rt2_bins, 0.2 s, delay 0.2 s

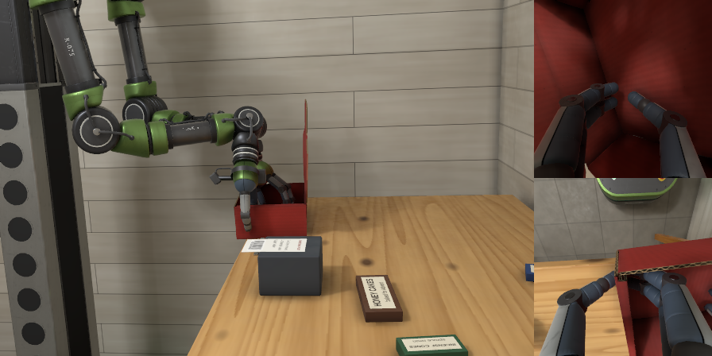R 451 -119 814, 0 4 -100, -5 100 4, 3, tips 0 -11 141, 12 9 142, -12 10 143. L 517 48 807, 60 -27 -75, -68 32 -66, 13, tips 0 15 145, 12 -15 146, -12 -14 146. Base. Camera 673 -1435 1187, -13 97 -19, 99 12 -4

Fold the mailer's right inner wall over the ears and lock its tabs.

0 128 128 133 127 128 129 245 128 123 129 128 131 128 128 132 129 128 128 128 128 128 128 173 128 128 128 128 128 128 128 128 128 128 128 128
